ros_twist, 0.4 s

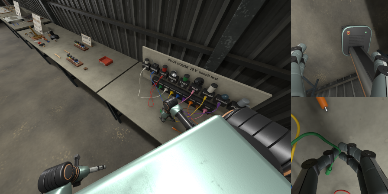R 346 -316 53, 0 0 -100, -12 99 0, 0, tips 0 -9 147, 12 5 147, -12 5 148. L 232 247 131, 0 -1 -100, -9 -100 1, 126, tips 0 75 145, 12 -74 147, -12 -74 147. Base. Head -26 53. Camera 117 -33 799, 54 -26 -80, -44 -90 0

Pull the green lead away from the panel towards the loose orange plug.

right_twist: {linear: {x: -0.035, y: -0.005, z: -0.073}, angular: {x: 0.00, y: 0.01, z: 0.03}}
right_gripper: {position: 0.000}
right_thumb: {thumb_x: 0.000, thumb_y: -0.003, thumb_z: 0.001}
right_index: {index_x: 0.000, index_y: 0.000, index_z: 0.000}
right_middle: {middle_x: 0.000, middle_y: 0.000, middle_z: 0.000}
left_twist: {linear: {x: 0.000, y: 0.000, z: 0.000}, angular: {x: 0.00, y: 0.00, z: 0.00}}
left_gripper: {position: 0.126}
left_thumb: {thumb_x: 0.000, thumb_y: 0.000, thumb_z: 0.000}
left_index: {index_x: 0.000, index_y: 0.000, index_z: 0.000}
left_middle: {middle_x: 0.000, middle_y: 0.000, middle_z: 0.000}
cmd_vel: {linear: {x: 0.000, y: 0.000}, angular: {z: 0.000}}
head: {pan: 0.00, tilt: 0.00}
